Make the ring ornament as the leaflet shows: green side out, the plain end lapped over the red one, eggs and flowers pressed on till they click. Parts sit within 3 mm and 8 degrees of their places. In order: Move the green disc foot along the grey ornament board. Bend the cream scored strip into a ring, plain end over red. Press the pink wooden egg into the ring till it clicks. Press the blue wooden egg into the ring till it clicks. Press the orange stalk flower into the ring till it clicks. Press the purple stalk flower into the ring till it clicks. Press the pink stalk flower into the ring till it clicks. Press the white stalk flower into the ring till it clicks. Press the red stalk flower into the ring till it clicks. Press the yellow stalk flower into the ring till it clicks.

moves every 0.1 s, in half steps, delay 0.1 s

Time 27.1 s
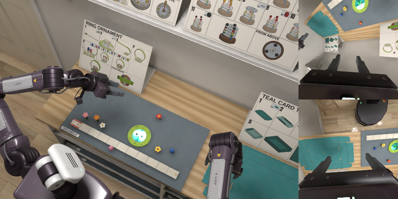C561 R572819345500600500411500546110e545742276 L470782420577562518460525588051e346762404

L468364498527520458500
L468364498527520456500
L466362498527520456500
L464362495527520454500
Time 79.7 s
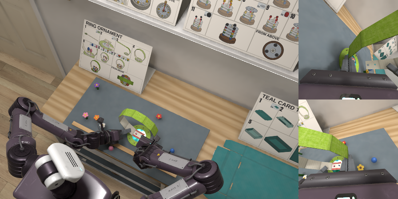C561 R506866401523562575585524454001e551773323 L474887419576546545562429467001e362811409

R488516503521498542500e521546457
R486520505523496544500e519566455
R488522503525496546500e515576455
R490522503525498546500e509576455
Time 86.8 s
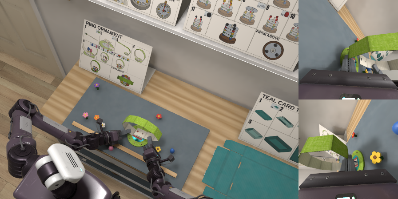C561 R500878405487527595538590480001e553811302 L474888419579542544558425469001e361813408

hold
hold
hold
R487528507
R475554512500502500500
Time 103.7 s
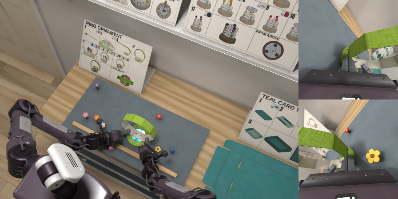C561 R497888407493542590557576469001e551812309 L474888419578543545559425470001e361813408

hold
L500498498500502500514
L500498498500502500511
hold
L500498498500500498500
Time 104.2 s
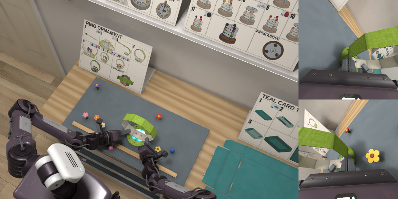C561 R497888407493542590557576469001e551812309 L474888419578543544559425470001e361813408

hold
hold
hold
hold
L490496495
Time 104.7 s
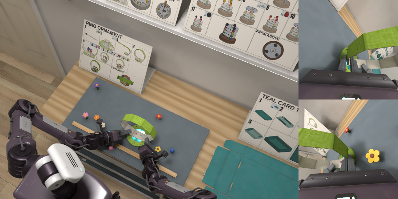C561 R497888407492542590557576469001e551812309 L474888419579543544558424470012e361813408

L477488486
L458476473502502502534
L437464457508502507500e439480482
L430462445519508519500e434482473
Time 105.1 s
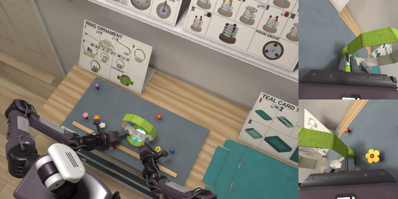C561 R497888407492542590557576469001e551812309 L469886416579543544558425469012e356811407

L435466433534514535500e444490472
L443476430541518545500e466504475
L447490430543518547500e480526474
L449502432545518545500e500550476
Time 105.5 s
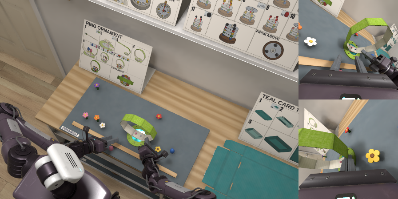C561 R497888407492542590558576469001e551812309 L455879402572551547570449449046e344809401

L449512432543518543500e524566480
L456522443537516541500e532570478
L482528475524510528500e524552480
L504528502513504511500e511528487
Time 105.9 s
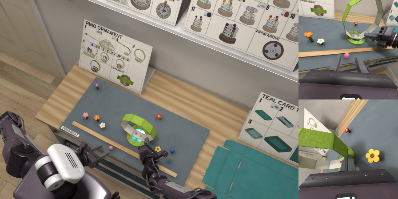C561 R497888407492542590558576469001e551812309 L444881389561557555571492430046e346821396

L508516507e504512494
hold
L500498498500500500500
hold
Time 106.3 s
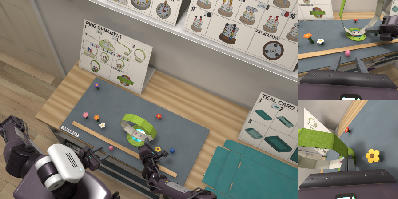C561 R497888407492543590558576469001e551812309 L445884389559557557570500428046e348825394

hold
L509514511
L518528523500500502494
L520528526
L519520521
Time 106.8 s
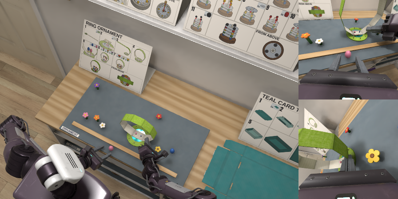C561 R497888407492542590558576469001e551812309 L447888392558557557570500428046e349825395

L517518517500500500504
L515516515
L509508509
hold
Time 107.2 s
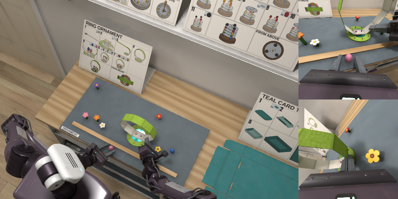C561 R497888407492542590558576469001e551812309 L451892397558558557570501429040e352825396

hold
hold
hold
L500498498500500500460
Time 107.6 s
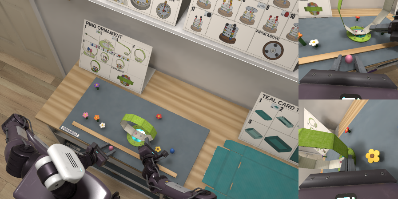C561 R497888407492542590558576469001e551812309 L451892397558558557570501428040e352825396

hold
hold
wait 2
L498500498
L498490498
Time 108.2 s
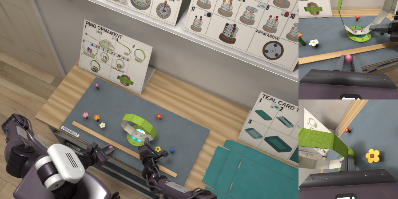C561 R497888407492542590558576469001e551812309 L451892397558558557570501428024e352825396

L498474498
L500454498
L502434500
L531438512500494498500e521492518
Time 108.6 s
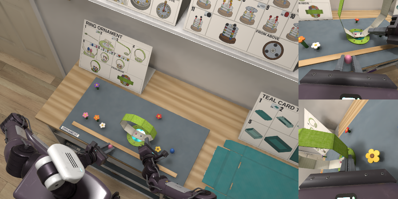C561 R497888407492542590558576469001e551812309 L451887397558558557570501428024e350824397

L582462530500486498500
L613494542500482500500
L613522544500482500500
L587530540500488500500
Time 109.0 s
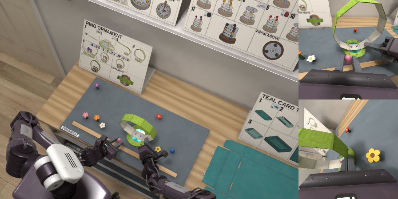C561 R497888407492543590558576469001e551812309 L467879403554557562576500435024e364827400

R498498498 L551524540
L527516540
L521514540
L516510531
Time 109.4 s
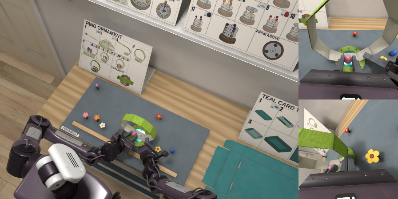C561 R497888407492542590558576469001e551812309 L481884413550557565579500439024e372833398

L507504515
hold
hold
hold
hold
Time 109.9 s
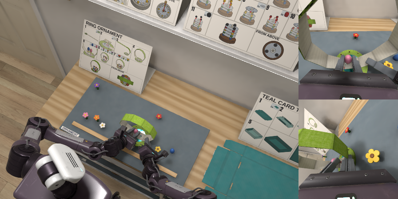C561 R497888407492543590558576469001e551812309 L484886417550558565579500439024e372834397

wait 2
L498502498
L496504498
R498500500500502498500 L494506496
L496508498
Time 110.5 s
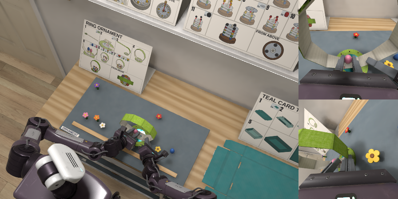C561 R497888407492543590558576469001e551812309 L483887417550558565579500439024e372834397

L498510498
L498510498
L498510496
L498510496
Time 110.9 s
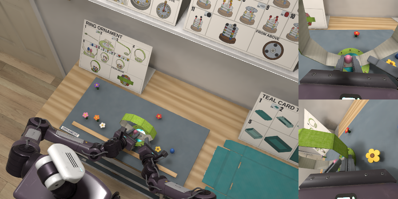C561 R497888407493542590558575469001e551812310 L483889417550557565579500439024e372834397

L500510498
L498508498
R498500498 L498510496
hold
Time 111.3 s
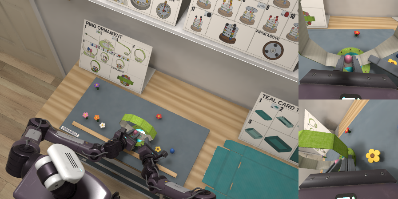C561 R497888407493542590558575469001e551812310 L483890417550557565579500439024e372835396

hold
hold
L498498498500500500500
hold
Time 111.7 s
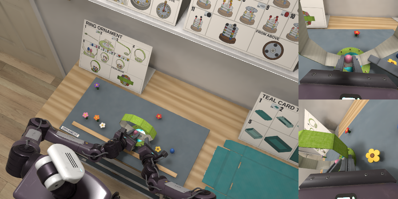C561 R497888407493542590558575469001e551812310 L483890417550557565579500439024e373835396

hold
hold
L498500500500500500514
L500500500500500500505
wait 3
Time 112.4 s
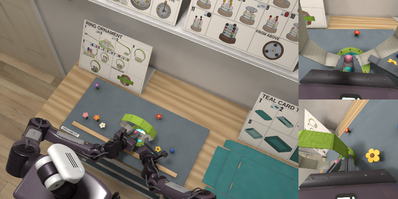C561 R497888407493542590558575469001e551812310 L483890417550557565579500439025e373835396

hold
L498498498
hold
L494494494
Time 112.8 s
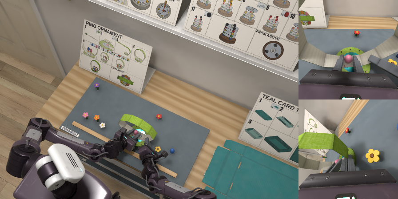C561 R497888407493542590558575469001e551812309 L483890417550557565579500439029e373835396

L487486483
L478474470498500500500
L467458460
R498500500498500500514 L459448459500496500521
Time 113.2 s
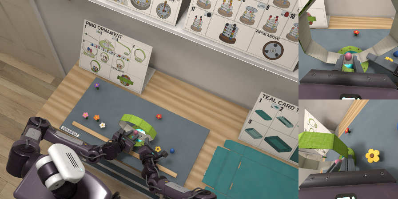C561 R497888407493542590558575469001e551812309 L480886413550557565579499439029e370832398

R498500500498500500511 L453444481502490500500
L454444499502484500500
R498500498 L456446505500482500500e559440548
R498496494 L460456505498482500500e586402564
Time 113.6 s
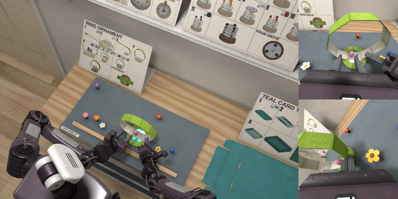C561 R497888407493543590558575468005e551812310 L471875409546557568583500444046e373827403

R501492488 L463466511500482502500e590376561
R501492486 L463468515502482502500e567384541
R499492486 L463466513502484500500e532412522
R499490484e503500484 L461468509500484500500e507438513
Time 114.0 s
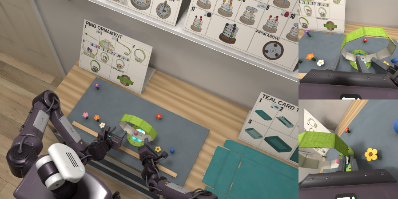C561 R497888405493543590558575468012e552811308 L463867412537558573589499455050e390803415

R502484472502498500534e508496471 L445464516500476502500e483444509
R508474448502496498500e514488445 L414458528500462502500e447444508
R522468439505488488500e518476423 L389462534500452500500e412462502
R545468455510472473500e518460417 L375484537502446500500e392494494
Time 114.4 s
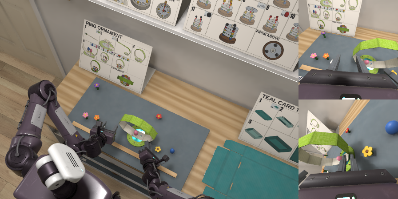C561 R498884398492543590559575470012e554810300 L450860416522558579596500473050e386787418

R562474470515460461500e514454423 L373512539502446500500e389522484
R572482477517454457500 L379540537500448500500e398544475
R574492477517454455500 L406542527500460500500e424542472
R572498475517454457500 L453522511500480500500
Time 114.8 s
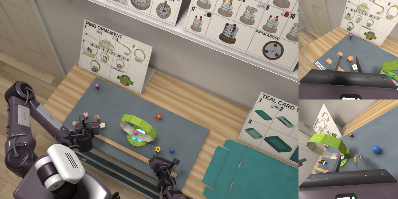C561 R511878390478537590581558495046e557800283 L423861425490557581599500513050e363790414

R570502473517454457500e498482468 L488504501
R572510471515456457500
R572516471515456457500
R570522473517454457500
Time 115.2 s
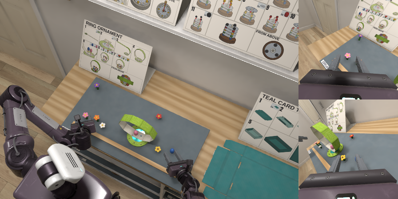C561 R527879384460537584591527531046e557795276 L418864426483557580598500521050e358792413

R551526486513462465500
R517524509507480480500
R493516520503492492500
R489506511
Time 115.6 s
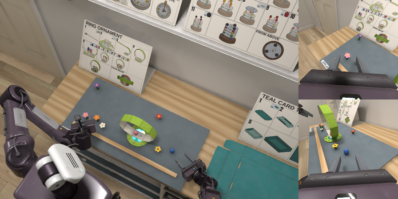C561 R538885382449540576583501556046e558796281 L418864426483557580598500521050e358792413

hold
R496498498
hold
hold
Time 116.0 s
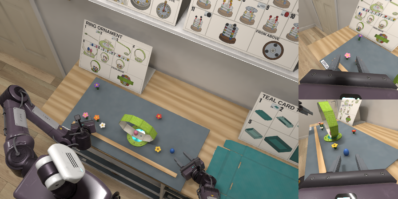C561 R537886384448541575582500557046e558796282 L418864426483557580598500521050e359792413

hold
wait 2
R498498500 L496500500
hold
L496500500
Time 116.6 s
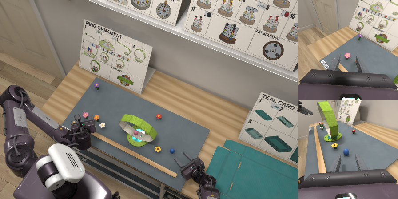C561 R537886384448541575582500557046e558796283 L418864427483557580598500521050e358792413

hold
hold
R481506513
R468516526500502500494
R470518528
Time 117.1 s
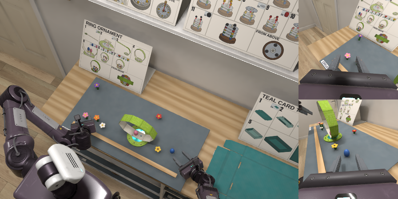C561 R535887386448541575582500557046e558797284 L417864427483557580598500521050e358792413

R476514524
R478510522502500500504
R482510521
R489506513
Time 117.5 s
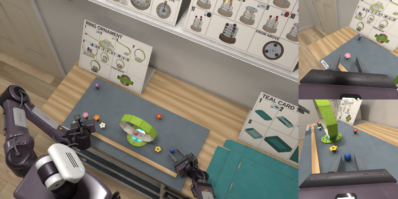C561 R530891391449540576583500556040e557801289 L417865427483557580598500521050e358792413

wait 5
R498498498500500500460
hold
hold
hold
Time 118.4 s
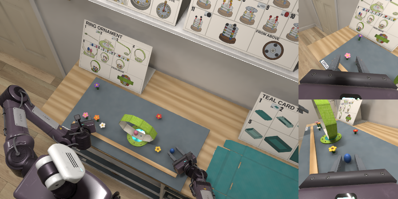C561 R529891393449540576583500556040e557802291 L417864427483557580598500521050e358792413

hold
hold
hold
hold
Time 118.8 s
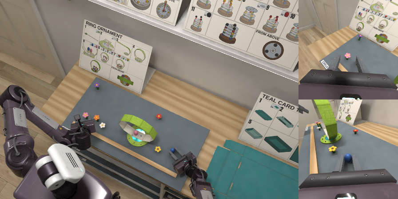C561 R529891393449540576583500556023e557802291 L417864427483557580598500521050e358792413

R498490500
R498476500
R498458498
R498438498
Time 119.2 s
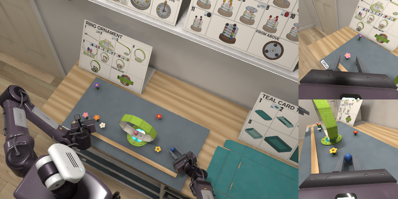C561 R529888393449540576583500556023e557801290 L417865427483557580598500521050e358792413

R479432482500502500500e505458460
R447440454500508500500
R420452442500516500500
R400460447500522500500
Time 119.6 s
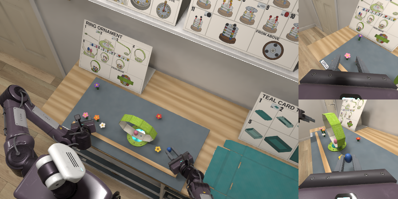C561 R522875386453540578586500552023e558792279 L418865427483557580598500521050e358792413

R389474476500524500500
R388492518500526500500
R400512557500526500500
R418528584500524500500
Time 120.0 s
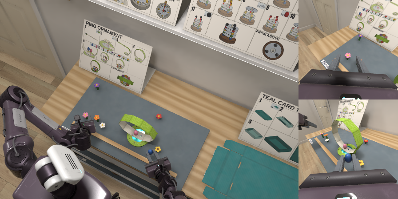C561 R498871385468541586594500535023e557794276 L417864426483557580598500521050e358792413

R439532590500518500500
R464530576500510500500
R486528559500506500500
R501528546
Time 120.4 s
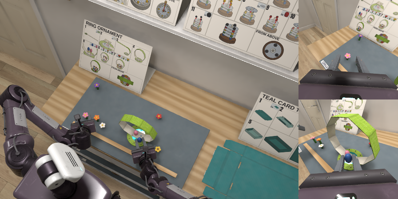C561 R487878403478541589597500524023e554809300 L417865427483557580598500521050e358792413

R505526540
R507526541
R504520532
hold
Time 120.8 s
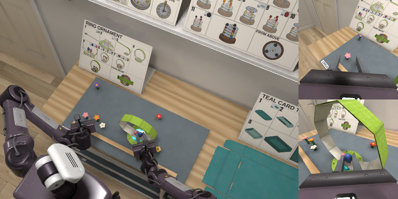C561 R488884413479541589597500523023e551813309 L417865427483557580598500521050e358792413

R500500500
hold
hold
hold
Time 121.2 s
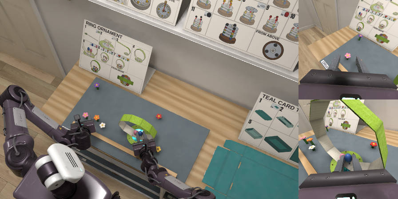C561 R488885414479541589597500523023e550814310 L417864427483557580598500521050e358792413

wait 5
R500500496
hold
hold
hold
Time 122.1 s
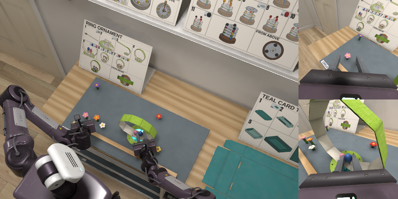C561 R488885414479541589597500523023e550814310 L417865427483557580598500521050e358792413

R502500496
R505500492
R505502490
R503504492
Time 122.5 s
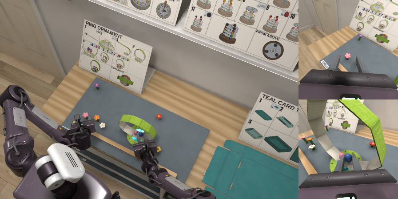C561 R489885413479541589597500523023e550814309 L417865427483557580598500521050e358792413

R500508496
R500510498
R498512498
R498516498
